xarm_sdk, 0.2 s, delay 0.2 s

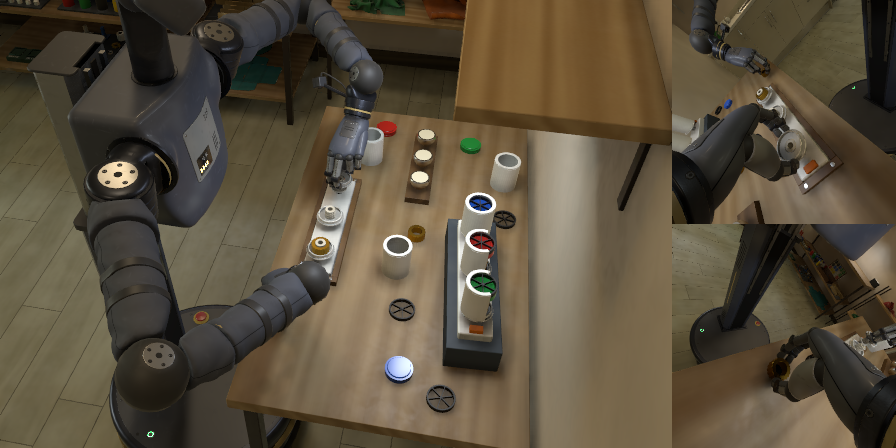R 302 -178 21, 0 0 -100, -65 76 0, 30, tips 15 25 124, 24 70 125, 6 70 125, -10 40 64, -21 39 57. L 346 187 72, 0 -3 -100, 17 98 -2, 45, tips 16 -16 124, 23 -77 125, 6 -77 125, -10 -42 56, -22 -42 51. Base. Camera 572 -934 1075, -14 69 -71, 98 21 0
right.set_servo_cartesian([302.2, -178.4, 20.5, -179.9, -0.1, -139.7])
right.set_gripper_position(269)
right.move_thumb(15.1, 25.0, 124.1)
right.move_index(23.8, 70.4, 125.4)
right.move_middle(6.1, 70.2, 125.0)
right.move_ring(-10.0, 40.4, 63.7)
right.move_little(-21.3, 39.4, 57.5)
left.set_servo_cartesian([346.4, 187.0, 71.6, -178.6, 0.3, 170.1])
left.set_gripper_position(402)
left.move_thumb(15.7, -16.5, 124.3)
left.move_index(23.2, -77.4, 125.2)
left.move_middle(5.9, -76.5, 125.2)
left.move_ring(-9.8, -42.5, 56.0)
left.move_little(-22.1, -41.6, 51.1)
base.move(0.0, 0.0, 0.0)

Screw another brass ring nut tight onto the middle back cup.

right.set_servo_cartesian([302.4, -178.4, 25.5, -179.9, -0.1, -139.7])
right.set_gripper_position(130)
right.move_thumb(16.2, 37.6, 121.1)
right.move_index(22.8, 61.9, 123.3)
right.move_middle(6.1, 62.7, 123.0)
right.move_ring(-9.9, 40.3, 59.6)
right.move_little(-20.4, 39.9, 54.7)
left.set_servo_cartesian([346.7, 186.7, 70.8, -178.6, 0.2, 170.1])
left.set_gripper_position(271)
left.move_thumb(17.1, -31.5, 122.2)
left.move_index(22.5, -69.7, 124.3)
left.move_middle(6.0, -69.0, 123.4)
left.move_ring(-9.9, -42.6, 55.7)
left.move_little(-21.7, -41.6, 51.1)
base.move(-0.1, 0.0, 0.0)
